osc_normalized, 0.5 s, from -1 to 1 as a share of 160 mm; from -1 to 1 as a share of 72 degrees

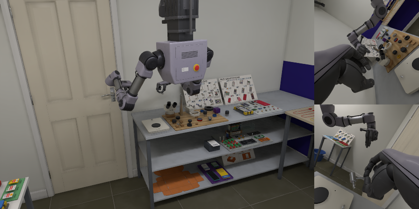R 497 -88 1051, -11 48 -87, 13 87 47, 0, tips 15 41 108, 21 50 109, 5 45 63, -12 43 55, -28 40 51. L 492 178 1107, 29 -41 -87, 18 91 -37, 24, tips 15 -28 124, 22 -66 125, 5 -66 125, -11 -40 67, -27 -38 60. Base. Camera -1260 870 1639, 83 -44 -33, -48 -87 -5

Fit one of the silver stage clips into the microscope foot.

[0.385, 0.555, -0.119, 0.163, 0.054, -0.060, 1.00, 0.000, 0.000, 0.000, 0.000, 0.000, 0.000, 0.000, 0.000, 0.000, 0.000, 0.000, 0.000, 0.000, 0.000, 0.000, 0.154, -0.699, -0.150, -0.282, 0.014, -0.138, 0.48, 0.000, 0.000, 0.000, 0.000, 0.000, 0.000, 0.000, 0.000, 0.000, 0.000, 0.000, 0.000, 0.000, 0.000, 0.000, 0.000, 0.000, 0.000]
